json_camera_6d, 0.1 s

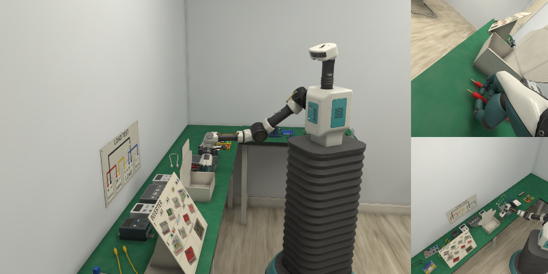R 18 242 2301, 0 98 20, -16 20 -97, 0, tips 18 37 105, 19 60 107, 6 44 64, -10 42 57, -22 41 52. Base. Camera 920, -1 -96 -30
{"arm": {"position": [0.018, 0.242, 2.301], "rotation": [0.987, 0.035, -0.155, -0.159, 0.198, -0.967], "gripper": 0.000, "thumb": [0.018, 0.037, 0.105], "index": [0.019, 0.060, 0.107], "middle": [0.006, 0.044, 0.064], "ring": [-0.010, 0.042, 0.057], "little": [-0.022, 0.041, 0.052]}, "base": [0.000, 0.000, 0.000]}

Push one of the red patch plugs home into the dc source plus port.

{"arm": {"position": [0.018, 0.236, 2.299], "rotation": [0.987, 0.035, -0.155, -0.159, 0.197, -0.967], "gripper": 0.000, "thumb": [0.018, 0.038, 0.105], "index": [0.019, 0.057, 0.106], "middle": [0.006, 0.045, 0.064], "ring": [-0.010, 0.043, 0.057], "little": [-0.021, 0.041, 0.053]}, "base": [0.000, 0.000, 0.000]}
